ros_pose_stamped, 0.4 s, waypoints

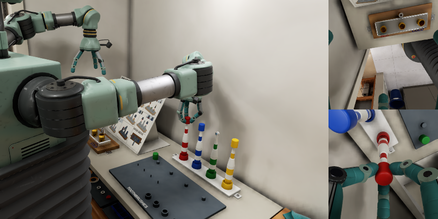R 632 -231 197, 0 1 -100, -14 99 1, 16, tips 0 -16 144, 14 9 144, -13 8 143. L 576 272 337, 0 0 -100, 0 -100 0, 142, tips 0 82 147, 71 -41 147, -71 -41 147. Base. Camera -285 -644 593, 81 47 -34, 52 -85 7
right_pose: {position: {x: 0.6315, y: -0.2307, z: 0.1967}, orientation: {x: -0.070, y: 0.998, z: 0.005, w: 0.002}}
right_gripper: {position: 0.0163}
right_thumb: {thumb_x: 0.0000, thumb_y: -0.0157, thumb_z: 0.1438}
right_index: {index_x: 0.0143, index_y: 0.0095, index_z: 0.1443}
right_middle: {middle_x: -0.0132, middle_y: 0.0084, middle_z: 0.1435}
left_pose: {position: {x: 0.5761, y: 0.2724, z: 0.3369}, orientation: {x: 1.000, y: 0.000, z: -0.001, w: 0.001}}
left_gripper: {position: 0.1421}
left_thumb: {thumb_x: 0.0000, thumb_y: 0.0820, thumb_z: 0.1466}
left_index: {index_x: 0.0711, index_y: -0.0410, index_z: 0.1465}
left_middle: {middle_x: -0.0711, middle_y: -0.0410, middle_z: 0.1465}
base: {forward: 0.0000, left: 0.0000, turn_left: 0.000}

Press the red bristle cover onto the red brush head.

right_pose: {position: {x: 0.6308, y: -0.2319, z: 0.2038}, orientation: {x: -0.069, y: 0.998, z: 0.000, w: 0.001}}
right_gripper: {position: 0.0332}
right_thumb: {thumb_x: 0.0000, thumb_y: 0.0164, thumb_z: 0.1214}
right_index: {index_x: -0.0253, index_y: -0.0143, index_z: 0.1055}
right_middle: {middle_x: 0.0242, middle_y: -0.0135, middle_z: 0.1070}
left_pose: {position: {x: 0.5765, y: 0.2723, z: 0.3372}, orientation: {x: 1.000, y: 0.000, z: 0.000, w: 0.000}}
base: {forward: -0.0004, left: -0.0005, turn_left: 0.000}
